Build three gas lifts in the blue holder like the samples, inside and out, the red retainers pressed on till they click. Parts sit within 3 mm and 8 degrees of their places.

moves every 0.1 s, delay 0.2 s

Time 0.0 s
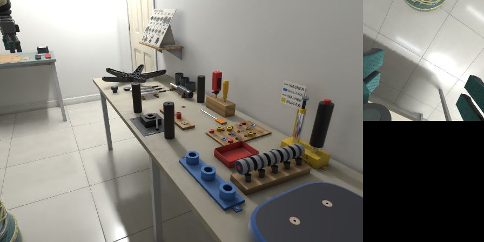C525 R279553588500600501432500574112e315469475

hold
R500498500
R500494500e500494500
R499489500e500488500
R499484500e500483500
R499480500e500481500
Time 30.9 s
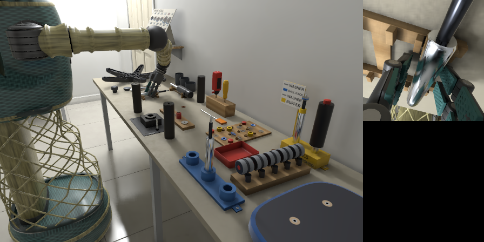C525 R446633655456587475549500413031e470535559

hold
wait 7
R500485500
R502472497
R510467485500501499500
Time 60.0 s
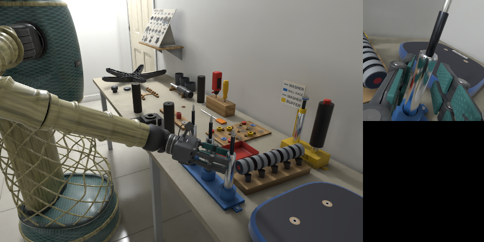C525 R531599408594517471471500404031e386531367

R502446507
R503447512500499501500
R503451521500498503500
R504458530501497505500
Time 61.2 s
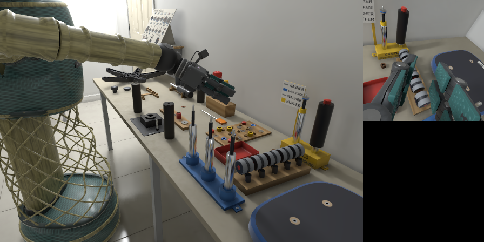C525 R537566447585551490489499401031e402506377

R506529546501495510500
R506529547501495510500
R507527546500495510500
R506528546500495510500e538499532
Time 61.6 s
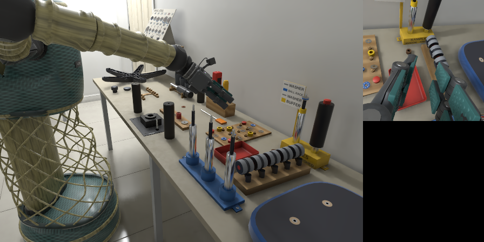C525 R540579467576565497497500400031e419502389

R506528546500495510500e536502532
R506528546500495510500
R506528546499495510500
R506528546499495509500
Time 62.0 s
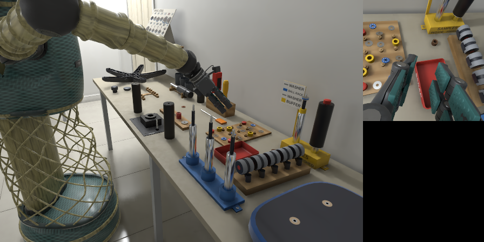C525 R543592488565576503504500400031e436502404

R506528546499496509500
R507528545499496509500
R507529544500497505500
R506530541
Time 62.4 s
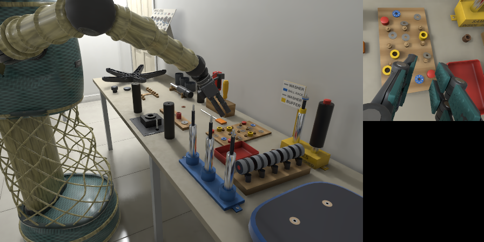C525 R546605509552585505511500401031e451504422

R503528529
R502524517
R501513507
R500504501
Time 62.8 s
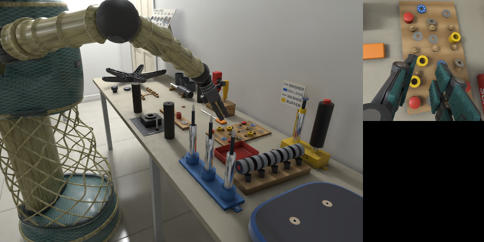C525 R549618524550587506513500401031e459512434

R499499500500500500500
hold
R500502500
R500513498
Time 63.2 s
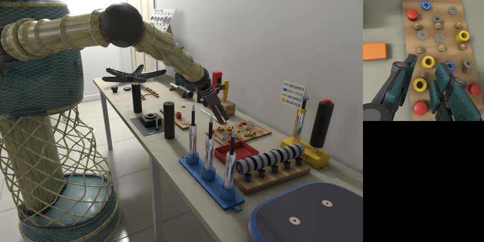C525 R549620525550587506513500401031e459512434

R500524497
R500525498e503518501
R499518500e502516500
R499508500e501508500
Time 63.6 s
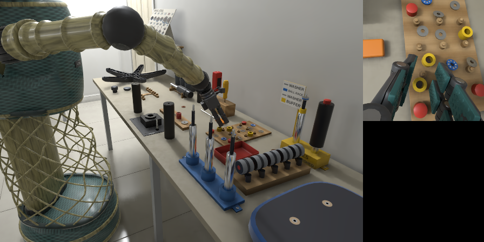C525 R549627524550587506513500401031e460518435

Re500501500
hold
hold
R500500500500500500487
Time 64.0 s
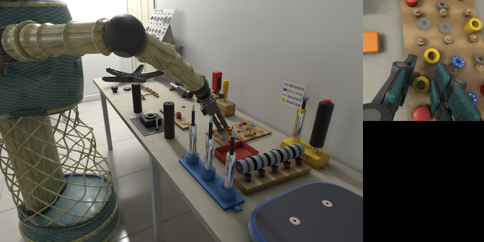C525 R549631524550587506513500401031e461520435

hold
hold
hold
hold
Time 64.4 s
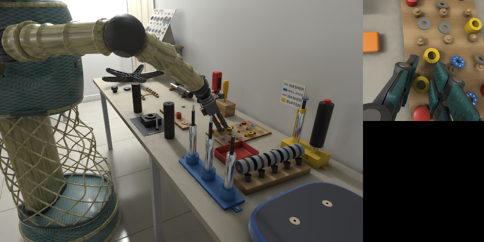C525 R549631524550587506513500401022e461520435

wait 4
R500500500
hold
hold
R499485498
R497470495
R491461486
R484460476500499500500
